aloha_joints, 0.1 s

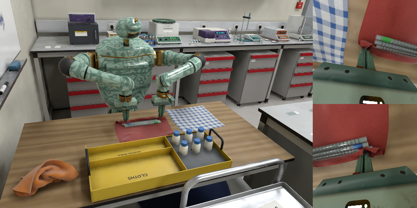R joints 121 25 -110 103 -106 87 49, 517 -85 820, -1 1 -100, 0 -100 -1, 2. L joints 119 31 -107 105 -109 91 45, 518 117 823, -1 -1 -100, 1 -100 1, 2. Torso joints 168. Base. Camera 1590 -311 1462, -84 31 -44, 32 94 5
[2.075, 0.539, -1.865, 1.828, -1.905, 1.596, 0.778, 0.02, 2.110, 0.431, -1.916, 1.791, -1.845, 1.525, 0.855, 0.02, 0.168, 0.000, 0.000, 0.000]

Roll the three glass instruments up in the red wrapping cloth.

[2.078, 0.539, -1.870, 1.828, -1.908, 1.601, 0.778, 0.03, 2.112, 0.430, -1.920, 1.790, -1.847, 1.530, 0.856, 0.03, 0.168, 0.000, 0.000, 0.000]
